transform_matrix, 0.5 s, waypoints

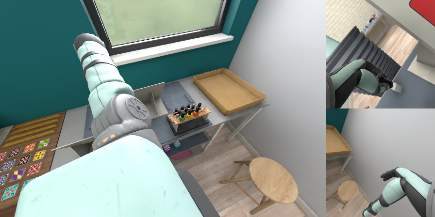R 495 -199 558, 0 0 -100, 100 0 0, 81, tips 13 -10 103, 18 89 104, 3 90 105. L -43 385 81, 0 0 -100, 37 93 0, 12, tips 14 -26 104, 18 -51 106, 3 -50 105. Base. Head 60 48. Camera 63 69 673, 29 58 -76, 86 -50 -5
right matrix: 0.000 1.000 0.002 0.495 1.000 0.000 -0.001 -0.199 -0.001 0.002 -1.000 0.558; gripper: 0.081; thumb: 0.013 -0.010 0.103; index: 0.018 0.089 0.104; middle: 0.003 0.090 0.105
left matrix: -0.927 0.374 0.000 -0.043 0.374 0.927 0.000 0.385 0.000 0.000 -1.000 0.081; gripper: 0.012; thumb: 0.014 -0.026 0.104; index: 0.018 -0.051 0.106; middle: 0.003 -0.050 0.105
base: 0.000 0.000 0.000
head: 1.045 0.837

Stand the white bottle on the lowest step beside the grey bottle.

right matrix: 0.000 1.000 -0.004 0.494 1.000 0.000 0.000 -0.199 0.000 -0.004 -1.000 0.558
left matrix: -0.825 0.565 0.004 0.004 0.565 0.825 -0.007 0.390 -0.007 -0.004 -1.000 0.125; gripper: 0.000; thumb: 0.015 -0.041 0.100; index: 0.018 -0.040 0.102; middle: 0.003 -0.046 0.103
base: 0.001 0.000 -0.001
head: 1.043 0.836
